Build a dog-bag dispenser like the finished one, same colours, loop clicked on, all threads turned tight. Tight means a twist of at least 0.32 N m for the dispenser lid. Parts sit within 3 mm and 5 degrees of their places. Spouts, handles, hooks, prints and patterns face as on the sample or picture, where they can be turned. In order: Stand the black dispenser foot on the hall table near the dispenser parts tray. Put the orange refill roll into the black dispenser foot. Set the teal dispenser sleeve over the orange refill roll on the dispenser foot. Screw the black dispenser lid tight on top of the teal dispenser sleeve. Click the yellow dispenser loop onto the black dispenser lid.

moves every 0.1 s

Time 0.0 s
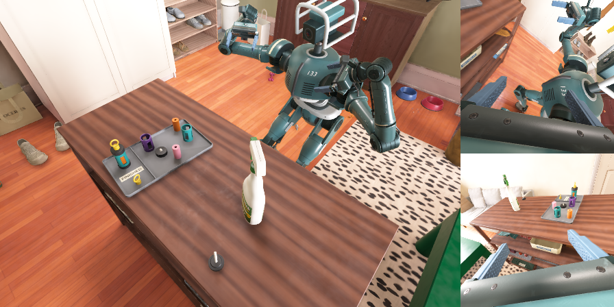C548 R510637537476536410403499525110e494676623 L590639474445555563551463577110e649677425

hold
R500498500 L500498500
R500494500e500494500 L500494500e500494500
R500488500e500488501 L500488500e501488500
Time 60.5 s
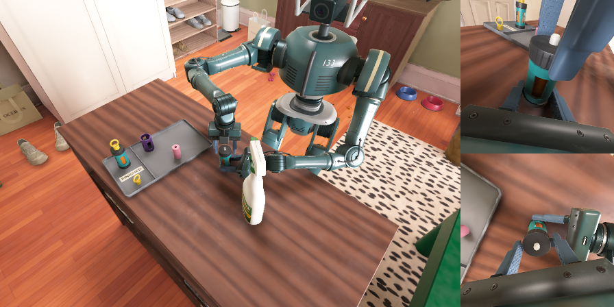C548 R494677411500600499600500504057e465634479 L492696411412537529531500595046e613684412

R500500500500469500500
R500500500500488500500
hold
R499501500500500500483
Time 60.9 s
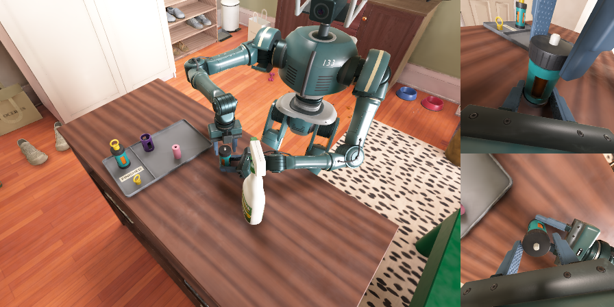C548 R494677411500600499597500523056e465634479 L492696411412537529531500595046e613684412

R499501499
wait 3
R500501500501500500493
hold
hold
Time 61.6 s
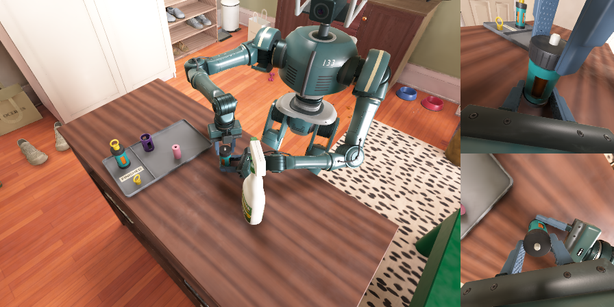C548 R493677411500600499597500523046e465634479 L492696411412537529531500595046e613684412

R500501500500522500500
R500501500500543500500
R500501499500553500500
R500501499500553500500
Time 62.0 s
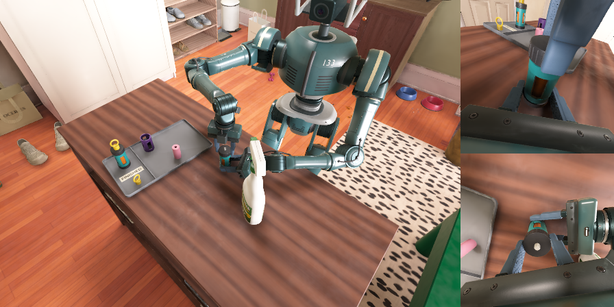C548 R493677411500600500593500464046e465634479 L492696411412537529531500595046e613684412

R500501499500553500500e500498500
R500501500499553500500
R500501500499553500500
R500501499499553500500
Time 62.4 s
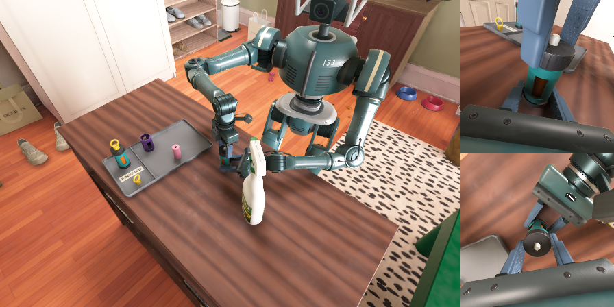C548 R493677411500600500541500409046e465634479 L492696411411537529531500595046e613684412

R500501499499553500500
R500501499499553500500
R500501499499553500500
R500501499499552500500
